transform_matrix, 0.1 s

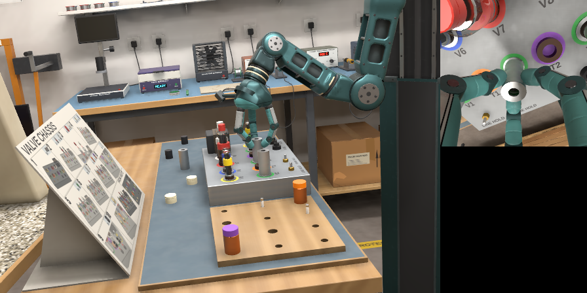R 360 -219 113, 0 0 -100, -99 17 0, 21, tips 0 -18 151, 16 9 152, -18 10 151. Base. Camera 1274 640 452, -65 -71 -26, -71 69 -10
matrix: -0.171 -0.985 0.004 0.360 -0.985 0.171 -0.002 -0.219 0.001 -0.005 -1.000 0.113; gripper: 0.021; thumb: 0.000 -0.018 0.151; index: 0.016 0.009 0.152; middle: -0.018 0.010 0.151
base: 0.000 0.000 0.000

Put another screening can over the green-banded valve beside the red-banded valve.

matrix: -0.170 -0.985 0.000 0.360 -0.985 0.170 0.002 -0.218 -0.001 0.001 -1.000 0.101; gripper: 0.006; thumb: 0.000 -0.002 0.143; index: -0.008 -0.003 0.137; middle: 0.006 -0.002 0.138
